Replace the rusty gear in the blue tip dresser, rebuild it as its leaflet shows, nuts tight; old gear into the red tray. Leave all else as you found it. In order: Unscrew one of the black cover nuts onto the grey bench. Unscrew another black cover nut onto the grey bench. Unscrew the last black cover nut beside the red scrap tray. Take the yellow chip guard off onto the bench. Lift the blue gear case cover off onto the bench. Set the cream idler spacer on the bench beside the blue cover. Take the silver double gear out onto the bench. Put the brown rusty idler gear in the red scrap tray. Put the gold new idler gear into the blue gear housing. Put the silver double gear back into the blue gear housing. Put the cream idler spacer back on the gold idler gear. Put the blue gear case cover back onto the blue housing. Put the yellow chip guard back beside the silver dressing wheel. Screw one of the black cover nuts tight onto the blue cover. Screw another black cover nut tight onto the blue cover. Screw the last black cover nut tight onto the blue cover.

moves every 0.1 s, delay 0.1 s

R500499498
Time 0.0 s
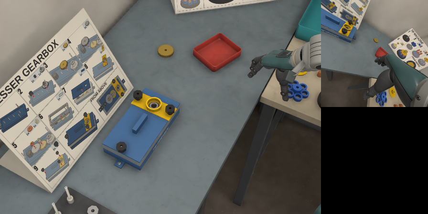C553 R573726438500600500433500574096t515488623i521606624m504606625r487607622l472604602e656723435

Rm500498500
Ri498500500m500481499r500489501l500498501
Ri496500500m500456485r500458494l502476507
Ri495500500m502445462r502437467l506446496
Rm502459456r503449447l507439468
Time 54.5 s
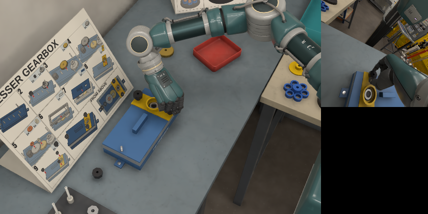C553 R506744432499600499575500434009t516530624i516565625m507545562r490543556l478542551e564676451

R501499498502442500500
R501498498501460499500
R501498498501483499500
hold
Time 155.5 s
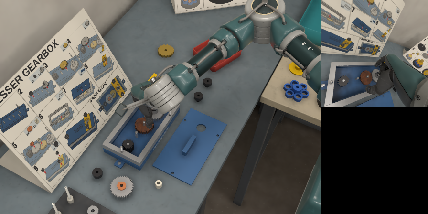C553 R487742426500600500457500590045t515506624i515588626m506544574r490540566l478539560e563677450

R501517499e500512499
R500517498e499508499
R500517498
R500517499
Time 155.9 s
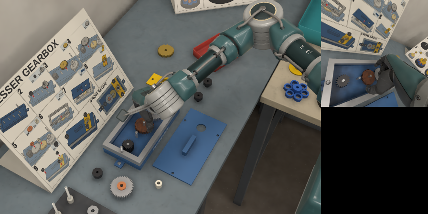C553 R487749426500600501457500590045t515506624i515588626m506544574r490540566l478539560e564682450

R501516499
R501514499
R500509499
R500502499
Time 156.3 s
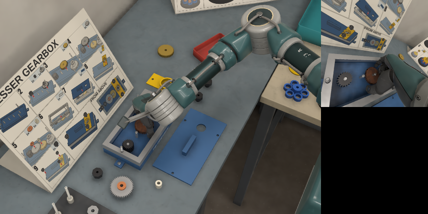C553 R487756426500600501457500590045t514505624i515588626m506544574r490540566l478539560e564685449

hold
hold
Rt501501500
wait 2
Rt501505500i501496500
R502500499
Ri500496500
Rt500505500i500495500
Rt500505500
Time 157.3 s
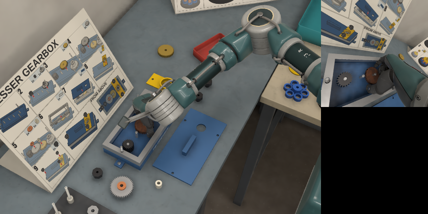C553 R487756426500600500457500590041t515508624i515585625m506544574r490540566l478539560e564686449

Ri500495500
Rt500504500i500495500
Rt500504500i500495500
Rt500504500i500495500
Rt500504500i500495500
Rt500504500i500500499
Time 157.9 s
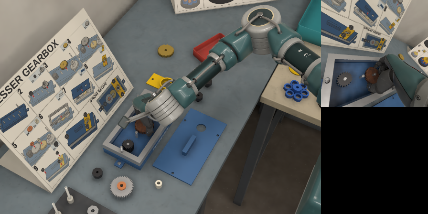C553 R487756426500600501457499590032t515514624i515578626m506544574r490540566l478539560e564686449

Rt500502500i500497500
Rt501507499i501493499m500500499r500500499l501500498
Rt501510499i501488499m500500497r500500497
Rt501511499i501488498l501500497
Rt500512499i501487498m500500497r500500497
Rm500500497r500500497l501500497
Rm500500497r500500497
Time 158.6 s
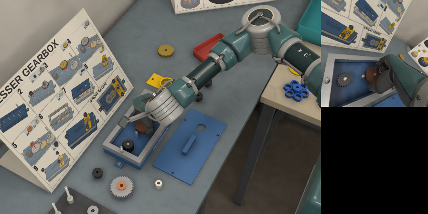C553 R487756426500600500457500590031t515515624i515577625m506544571r490540563l479539557e564686449

Rm500500497r500500497l500500498
Rm500500497r500500497l500500498
hold
Rm500500497r500501498l500501498
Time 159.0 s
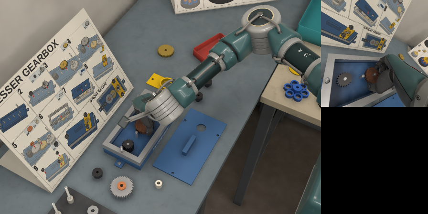C553 R487756426500600500457500590030t515515624i515577625m506544567r491540559l479539554e564686449

hold
R501500499
Rm500501498r499501499l500501499
R501499499
hold
R501498499r500501499l500501499
R501495499
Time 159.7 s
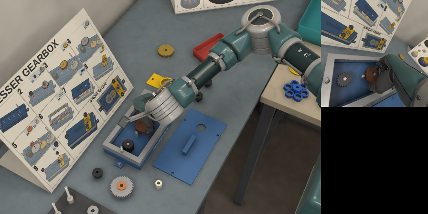C553 R487756426500600500457500590031t515515624i515577625m506545562r490541557l478541552e564686449

R501488499
R501481498
R501478498
R501478498e501486502
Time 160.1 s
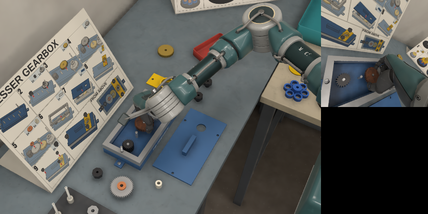C553 R487752426500600501457500590031t515515624i515577625m506545562r490542556l478542551e564684450

R500478498e500487501
R501479500e504490503
R507481507e511491506
R514485516
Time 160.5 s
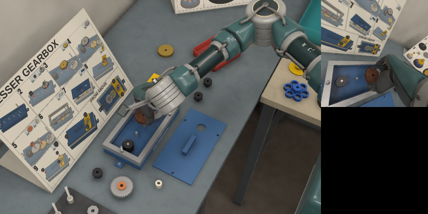C553 R487743426500600501457499591031t514515624i515577625m506545562r490542556l478542551e565679451

R520491525
R525499531
R530502537e544498514
R533503540e547496512
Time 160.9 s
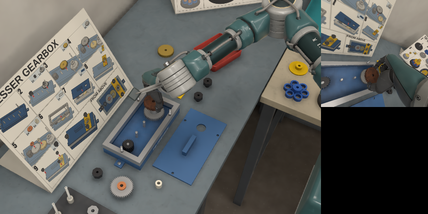C553 R495739437500600501457500591031t514515624i515577625m506545562r490542556l478542551e577677456

R534503541
R534503541
R533503541
R533503541
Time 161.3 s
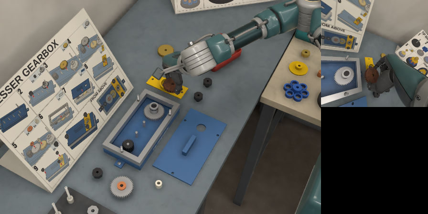C553 R510741455500600500457500590031t514515624i515577625m506545562r490542556l478542551e598676460

R534503542e543497498
R534503542
R534503541
R534504541
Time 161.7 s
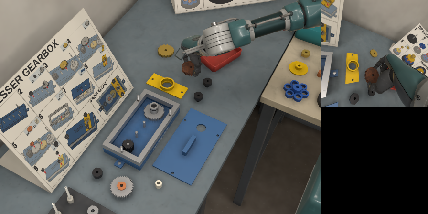C553 R524743473500600500457500590031t514515624i515577625m506545562r490542556l478542551e616676459

R534503541
R533503540500500500500
R530503536
R525504530
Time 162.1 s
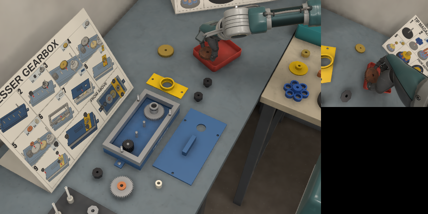C553 R538745491500600500457500590031t514515624i515577625m506545562r490542556l478542551e629676456

R518507522
R512510514
R506508506
hold
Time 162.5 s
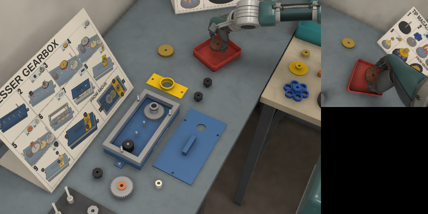C553 R547748502500600500457500590031t514515624i515577625m506545562r490542556l478542551e634677454

hold
hold
hold
R500507499
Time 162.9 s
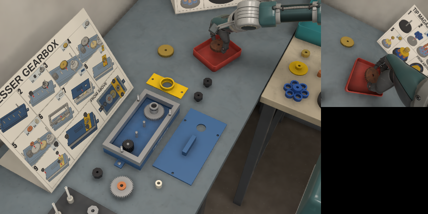C553 R547749502500600500457500590031t514515624i515577625m506545562r490542556l478542551e634677454

R500516499
R501520498
R501517498
R500513498
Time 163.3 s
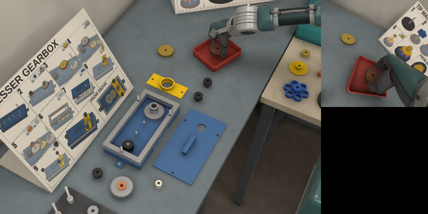C553 R547755502500600500457500590031t514515624i515577625m506545562r490542556l478542551e632678455

R500508498
R500503499
Rt502512499r500501500
hold
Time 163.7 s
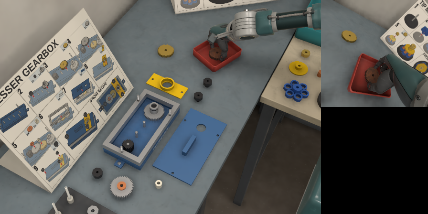C553 R547759502500600500457500590031t514515624i515577625m506545562r490542556l478542551e631678455

hold
Rt501506500i501494500
R501500498t500501500i500501500r500499500
Rt500499500
R501500498t500499500i500502500
R501497498t500498500i500502500
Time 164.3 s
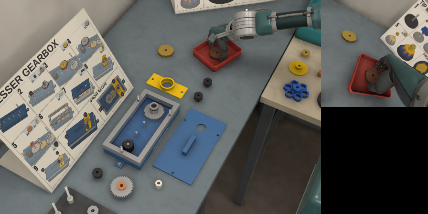C553 R547759502500600500457500590033t514513624i515578625m506545562r490542556l478542551e631678455

R501491498t500497500i500503500
R497479497t500495500i500506500m500499504r500500503l500499503
R491472495t501496500m500498507r500499504
R478476492m500498508r500497505l501498506e487495505
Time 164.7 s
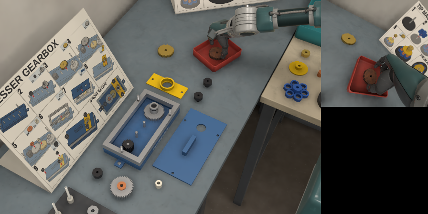C553 R546753502500600500457500590039t514510624i515583625m506544565r490542558l478541552e632678455

R466487489m500500506r500499506l500499503e473497509
R456495492m500501505l500500503e462501510
R452498496r500501503l500500502e457503509
R451499502m500500502r500500502e453503507
